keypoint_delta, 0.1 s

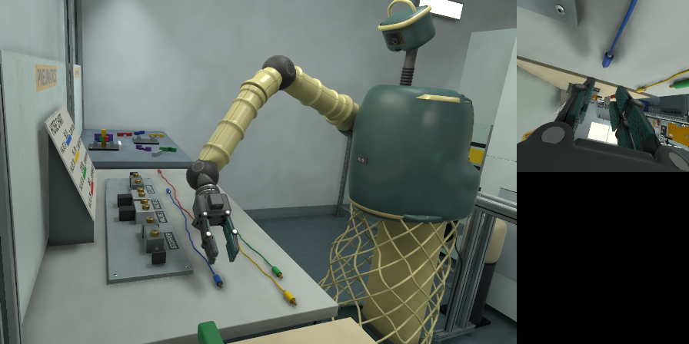R -46 371 735, 35 53 -77, 91 0 41, 36. Camera 448, 2 24 97, 100 -10 0

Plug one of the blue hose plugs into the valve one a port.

R498507499
